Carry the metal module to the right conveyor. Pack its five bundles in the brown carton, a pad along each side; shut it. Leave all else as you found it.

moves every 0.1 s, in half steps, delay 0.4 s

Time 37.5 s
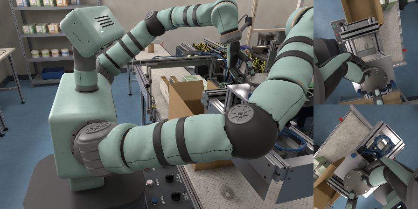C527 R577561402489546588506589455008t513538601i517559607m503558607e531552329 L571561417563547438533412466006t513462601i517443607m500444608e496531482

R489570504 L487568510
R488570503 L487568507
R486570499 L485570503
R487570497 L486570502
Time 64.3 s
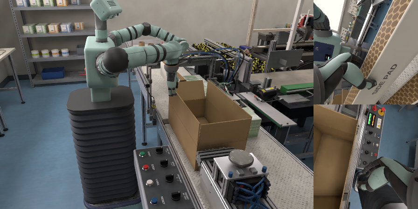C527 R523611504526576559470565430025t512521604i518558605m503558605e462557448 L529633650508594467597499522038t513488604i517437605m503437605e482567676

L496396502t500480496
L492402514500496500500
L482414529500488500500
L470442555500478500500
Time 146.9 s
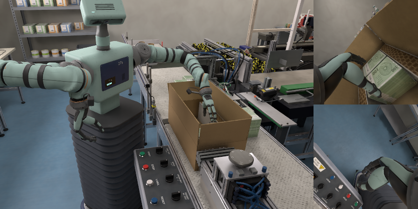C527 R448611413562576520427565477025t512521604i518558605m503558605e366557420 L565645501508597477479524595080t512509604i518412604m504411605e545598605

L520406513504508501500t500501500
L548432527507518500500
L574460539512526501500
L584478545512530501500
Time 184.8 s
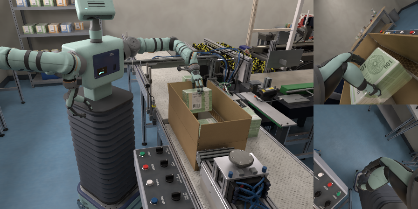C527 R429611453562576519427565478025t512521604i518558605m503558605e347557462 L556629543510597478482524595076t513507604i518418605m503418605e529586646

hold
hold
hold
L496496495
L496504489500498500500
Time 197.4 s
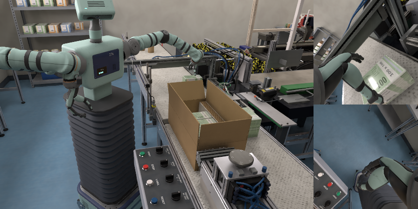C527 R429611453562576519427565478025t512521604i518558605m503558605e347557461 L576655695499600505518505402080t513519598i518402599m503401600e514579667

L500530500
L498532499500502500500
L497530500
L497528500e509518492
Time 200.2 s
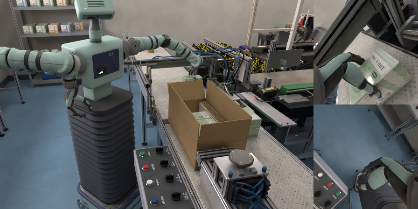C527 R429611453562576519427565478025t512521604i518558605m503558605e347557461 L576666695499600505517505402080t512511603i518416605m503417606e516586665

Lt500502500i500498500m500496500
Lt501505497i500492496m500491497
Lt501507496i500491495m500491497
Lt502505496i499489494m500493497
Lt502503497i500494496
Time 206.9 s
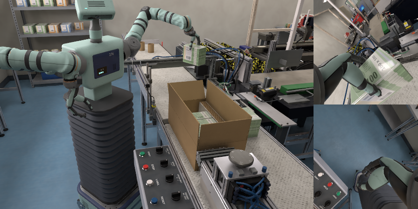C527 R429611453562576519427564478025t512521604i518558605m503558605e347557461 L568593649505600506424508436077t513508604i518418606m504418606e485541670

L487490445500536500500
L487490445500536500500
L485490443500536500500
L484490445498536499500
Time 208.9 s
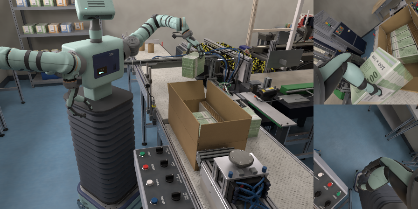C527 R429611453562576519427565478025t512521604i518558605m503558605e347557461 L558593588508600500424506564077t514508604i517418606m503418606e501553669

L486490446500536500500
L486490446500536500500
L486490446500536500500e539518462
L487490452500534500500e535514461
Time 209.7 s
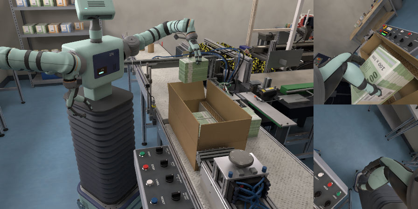C527 R429611453562576519427565478025t512521604i518558605m503558605e347557461 L553592564506600497470505595077t513508604i518418606m504418606e520563656

hold
hold
hold
L497514500
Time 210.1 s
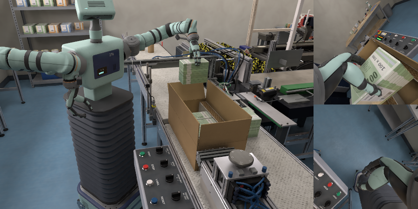C527 R429611452562576519427565478025t512521604i518558605m503558605e347557461 L552592559506600496480505598077t513508604i518418606m504418606e523565652

L497538500
L499558502
L500570503
L498578503
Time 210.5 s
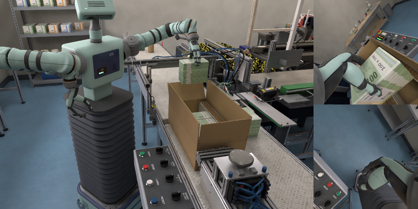C527 R429611453562576519427565478025t512521604i518558605m503558605e347557461 L552593559506600496479505598077t513508604i518418606m504418606e523565652

L496578502498498499500
L497574500
L499570502
L497552500
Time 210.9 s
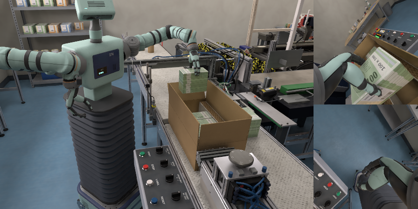C527 R429611453562576519427565478025t512521604i518558605m503558605e347557461 L553609559506600496479505598077t513508604i518418606m504418606e524568653

L497532500
L496510502
L496498502
hold
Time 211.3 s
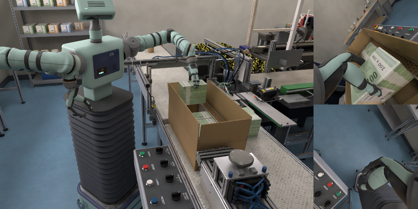C527 R429611453562576519427565478025t512521604i518558605m503558605e347557461 L553627559506600495479506597077t513508604i518418606m504418606e524575653

L497488500499500502500
hold
hold
Lt501465502
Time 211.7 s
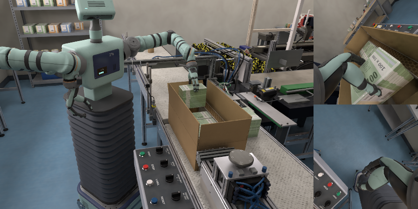C527 R429611453562576519427565478025t512521604i518558605m503558605e347557461 L553631559506600495478506597077t513508604i518418606m504418606e525577653

hold
L494490501
L494488501
hold
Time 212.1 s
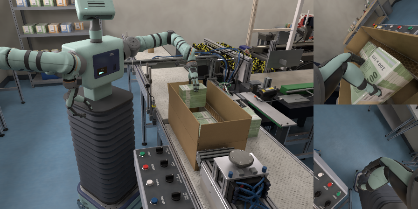C527 R429611453562576519427565478025t512521604i518558605m503558605e347557461 L554631559505600495478506597077t513508604i518418606m504418606e525577653

L496490502
hold
hold
L497500498
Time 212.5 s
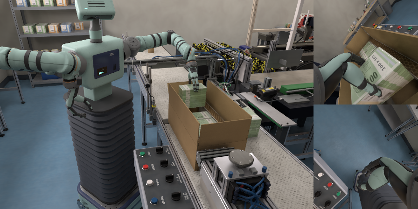C527 R429611453562576519427565478025t512521604i518558605m503558605e347557461 L553631559506600495478506597077t513509604i518419606m504419606e525577653

L499510494501500498500
L498514496
L497514498
L496514499
L496514502
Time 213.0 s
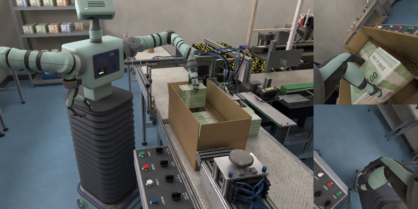C527 R429611453562576519427565478025t512521604i518558605m503558605e347557461 L553632559505600495478506597077t513509604i518419606m504419606e525577653

L496512502
L496512502500500500500
L496504502
hold
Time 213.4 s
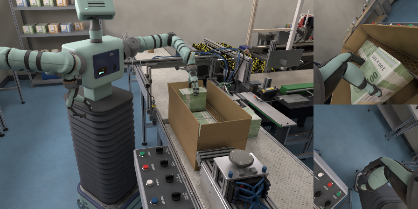C527 R429611453562576519427565478025t512521604i518558605m503558605e347557461 L554637558506600495478506597077t513509604i518419606m504419606e526580652

L497490500
hold
L497494500
L497510500
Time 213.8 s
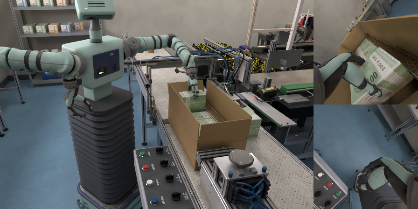C527 R429611453562576519427565478025t512521604i518558605m503558605e347557461 L554641558506600495478506597077t513509604i518419606m504419606e526582651

L498528499499498502500
L500538500e505522491
L498544499e505524491
L497546500e503526492
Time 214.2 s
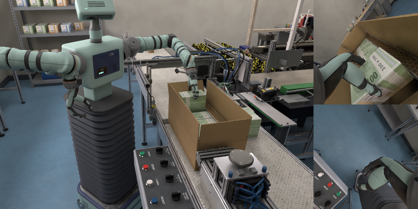C527 R429611453562576519427565478025t512521604i518558605m503558605e347557461 L554642558506600495478506597077t513509604i518419606m504419606e526583651

L496546502e503530490
L497536500e502524491
L496524499e502520491
L497518500t502465502m499515499e502518491
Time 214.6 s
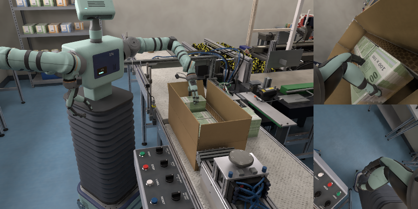C527 R429611453562576519427565478025t512521604i518558605m503558605e347557461 L554651557505600495478506597077t513509604i518419606m504419606e527588650

L496514502e500514497
L496504502e501506496
Le501498498
hold
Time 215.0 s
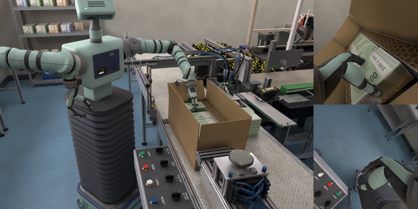C527 R429611453562576519427565478025t512521604i518558605m503558605e347557461 L554662557505600495478506597077t513509604i518419606m504419606e527594648

hold
L497498500498500499500t500474503i500519502m500511500
L498498503t500491502i500506501m500504500
L496496505t500501500i500499500m500499500
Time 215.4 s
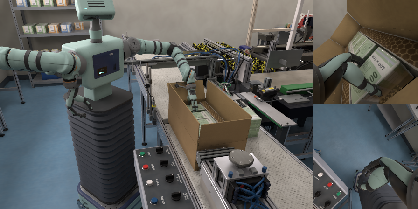C527 R429611453562576519427565478025t512521604i518558605m503558605e347557461 L554665557505600495478506597077t514509604i517419606m503419606e527595647

L496496505t500501500i500499500m500499500
L496494505t500501500i500499500m500498500
L496490505t501501500m500498500
L496482505t501503499i500499500m500497500
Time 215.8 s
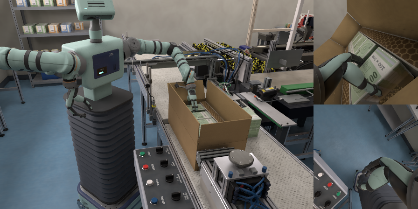C527 R429611453562576519427565478025t512521604i518558605m503558605e347557461 L554665557505600494478507597078t514509603i517418606m503418606e527596648

L496472505m500497500
L496466505t500502499
L498458503t499500500m500498500
L498438503t499498501i500499500
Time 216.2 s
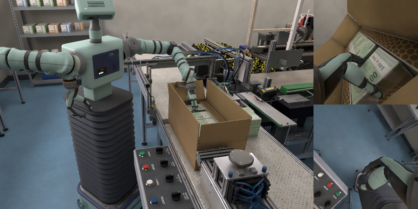C527 R429611452562576519427565478025t512521604i518558605m503558605e347557461 L554664558505600494478507597080t514512603i517414605m503415606e527595648

L499416502t499497501m500499499
L497404500i500498499m500499499
L497396500
L498394503t500499500
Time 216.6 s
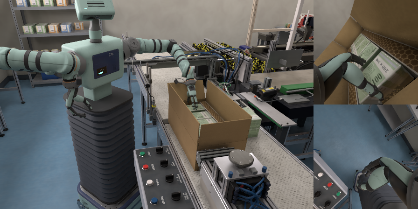C527 R429611453562576519427565478025t512521604i518558605m503558605e347557461 L553657559506600494478507597080t514514602i517413605m503412606e527591650

L498396503
L497398508502502501500
L495404519503504502500
L489428544504508505500
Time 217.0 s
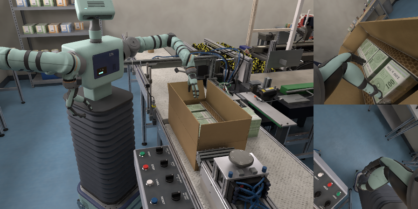C527 R429611453562576519427565478025t512521604i518558605m503558605e347557461 L553637558506600494478507597080t513512603i517414605m503411605e526580652

L483456568505512506500
L483480568505512506500
L485494552505510506500
L492500530505506504500
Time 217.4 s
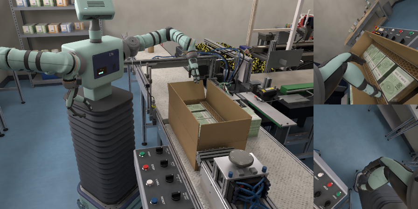C527 R429611452562576519427565478025t512521604i518558605m503558605e347557461 L553615561505600495479506598080t513511603i517414605m503411605e523571655

hold
hold
hold
hold
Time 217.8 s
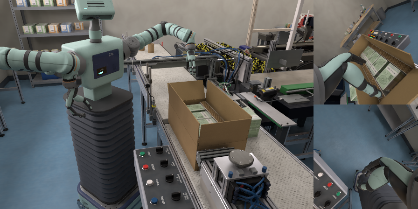C527 R429611453562576519427565478025t512521604i518558605m503558605e347557461 L549610573501600498487502599080t513511603i517414605m503411605e515563662

hold
L498498503
L499500504
hold
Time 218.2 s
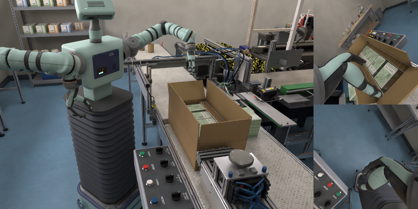C527 R429611452562576519427565478025t512521604i518558605m503558605e347557461 L549610574500600500488500599080t513511603i517414605m503411605e515563662

hold
hold
hold
R499496504501500498500
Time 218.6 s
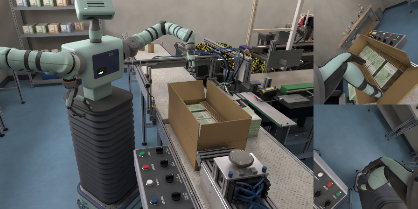C527 R429611453562576519427565478025t512521604i518558605m503558605e347557461 L549610575500600500488501599080t513511603i517414605m503411605e514563662

R505496509506502495500
R515496514512504491500
R523494520519506489500
R528490526525508484500
R535484530529510479500
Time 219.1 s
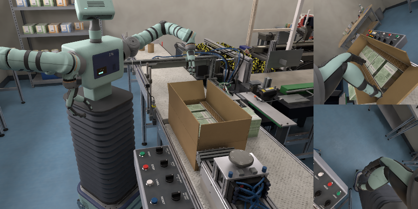C527 R429611453563576519428566479025t512521604i518558605m503558605e347557461 L549610575500600500488500599080t513511603i517414605m503411605e514563662

R543476533534514476500
R550468536542520472500
R557458534549524469500
R562448528554530469500
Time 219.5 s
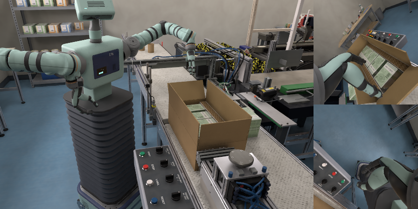C527 R436609458571565527434575493025t512521604i518558605m503558605e348558460 L549610575500600500488500599080t513511603i517414605m503411605e514563662

R565436517560536468500
R568426504566540467500
R568420487572546469500
R566418467576552473500
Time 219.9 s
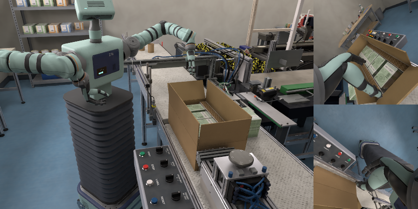C527 R448601465587539531452583529024t512521604i518558605m503558605e350560459 L549610575500600500488500599080t513511603i517413605m503411605e514563663

R559420447579556475500
R552428426586560480500e512508491
R543442407591562484500e512506491
R533462394594562489500
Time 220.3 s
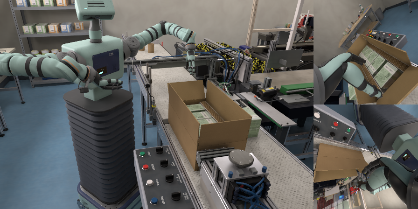C527 R464584464599507511487562577024t512521604i518558605m503558605e352562456 L549610575500600500488500599080t513511603i517413605m503411605e514563663

R522486389598562497500
R511510390600560504500
R502532396601556507500
R495552411603552511500
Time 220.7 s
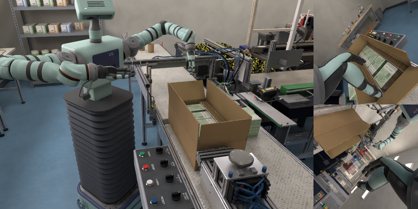C527 R475570445595502468532501595024t512521604i518558605m503558605e355564454 L549610575500600500488500599080t513511603i517413605m503411605e514563663

R488568433602546515500e517512491
R486576456599540518500e515516491
R484580478597534522500e515518491
R483576499591528522500e517518491
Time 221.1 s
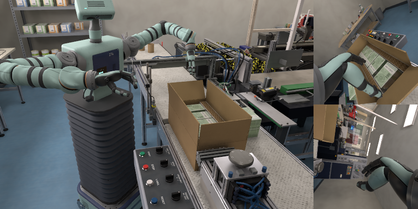C527 R477576421574541446567445550024t512521604i518558605m503558605e359568451 L549610575500600500488500599080t513511603i517413605m503411605e514563663

R482570517587522521500
R484558531583518521500
R484544541575512520500
R487534546568508517500
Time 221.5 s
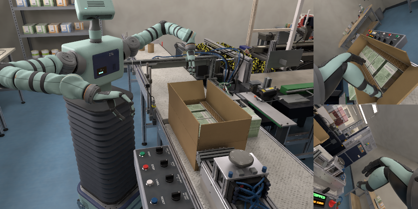C527 R474595413552582476580443483024t512521604i518558605m503558605e362571449 L549610575500600500488500599080t513511603i517412605m503411605e514563663

R489522547562504515500
R490512543554500511500
R492506540545500510500
R493500535537500508500
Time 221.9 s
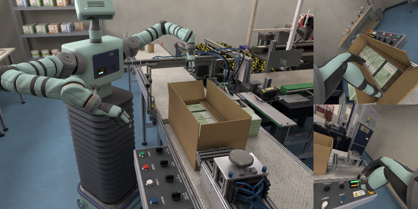C527 R470608422539589524583478448024t512521604i518558605m503558605e364573448 L549610575500600500488500599080t513511603i517412605m503411605e514563663

R494496528528498506500
R495496519522498504500
R496496512513498503500
hold
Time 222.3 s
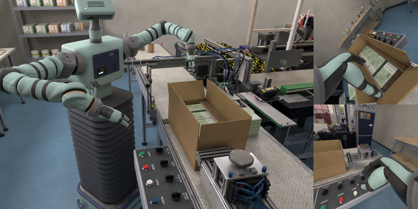C527 R468611432532576556582506444024t512521604i518558605m503558605e366575447 L549610575500600500488500599080t513511603i517412605m503411605e514563663

hold
hold
hold
hold
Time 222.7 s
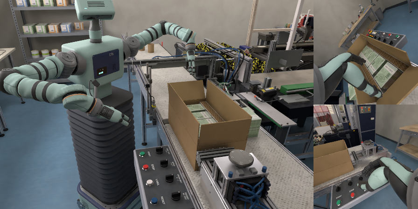C527 R468610436529568567583517446024t512521604i518558605m503558605e367576447 L549610575500600500488500599080t513511603i517412605m503411605e514563663

B502498505
B505495516
B509491530
B514487544
B518483555
B520481563
B522480569
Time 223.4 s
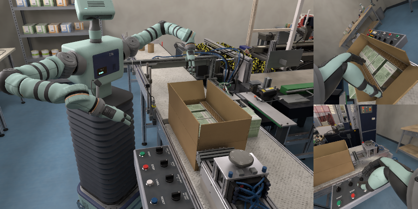C527 R471610436528569567584516448024t512521604i518558605m503558605e370576445 L549610577500600499486501599080t513511603i517412605m503411605e512563663

B523479572
B522479571
B521480567
B519482560
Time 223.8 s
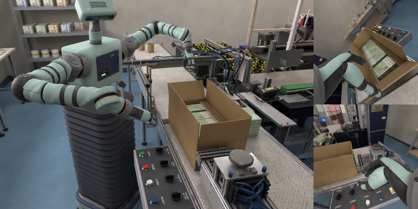C527 R494610436517569571591516462024t512521604i518558605m503558605e393576429 L549610588500600500470500595080t513511603i517412605m503411605e499563668

B516485550
B512489537
B508493524
B503497510
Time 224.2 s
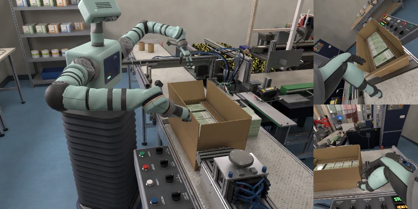C527 R524611443501568573597517483024t512521604i518558605m503558605e427576414 L545610603500600500450500587080t513511603i517412605m503411605e479563670

hold
hold
hold
hold
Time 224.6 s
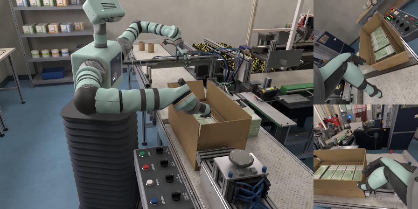C527 R540611449492568573598517495024t512521604i518558605m503558605e447576409 L542610610500600500440500580080t513511603i517412605m503411605e468563670

hold
hold
hold
hold
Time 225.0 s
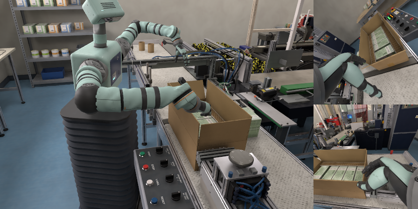C527 R540610450492569572599516495024t512521604i518558605m503558605e447576409 L541610611500600500440501580080t513511603i517412605m503411605e467563670

hold
hold
hold
hold
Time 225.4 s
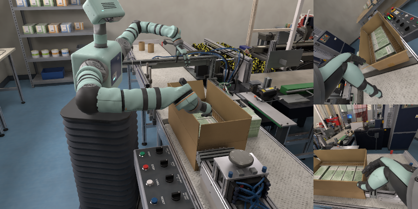C527 R540610450492569572598517495024t512521604i518558605m503558605e447576409 L542610611500600500440500580080t513511603i517412605m503411605e468563669

hold
hold
hold
hold
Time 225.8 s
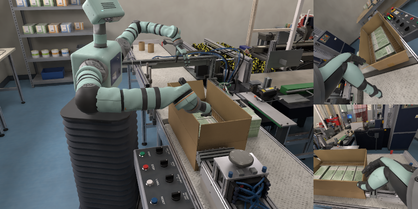C527 R540610450492569572599516495024t512521604i518558605m503558605e447576409 L542610611500600500440500580080t513511603i517412605m503411605e468563669

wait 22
R499526502t500498500i500502500m500502500 L498526499t499498501i501500500m500502500
R500558503t500493500i500507500m500507500 L500558497t499503498i500495497m500496498
R501580506t500488500i500513500m500513500 L501580496t500506497i500492496m500493497
R500588510t500484500i500516500m500516500 L501592496i500492496
R494576531t500482500i500518500m500518500 L502586491i500493496
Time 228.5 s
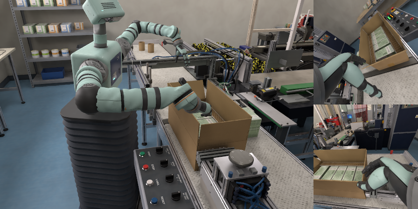C527 R540610450492569572599516495024t512521604i518558605m503558605e447576409 L542610611500600500440500580080t513511603i517412605m503411605e468563669

R488560551500500500500t500481499i500518499m500518499 L502568481
R488558549t500485498i500514498m500515499 L507534458
R490564535i500510498 L512506431
R493562522i500506498m500504500 L516492414
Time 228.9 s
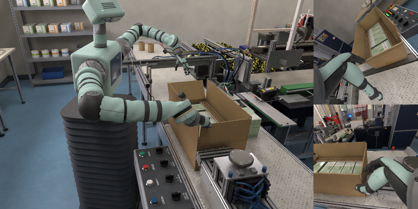C527 R541627451492568573598517495046t512510605i518569606m503569606e449583409 L542627610500600500440500580080t513515601i517409603m503405603e471568670

R495556514e512530507 L517492409
R495546509e508524506 L516506414500500500500
R495536506i500499500e506520505 L514524425
R496520505i500498501e505512504 L509540442
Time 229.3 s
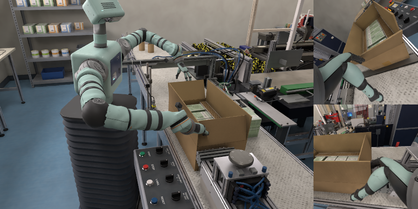C527 R539641461492568573599517495081t512492603i518589604m503588605e451590410 L544637601500600500440500580080t513517600i517407603m503404602e479577668

R496506502500500500500i500498501e502506501 L506548456
L505552471
L503554482i501496497
Rm497500501 L501550488i501496497
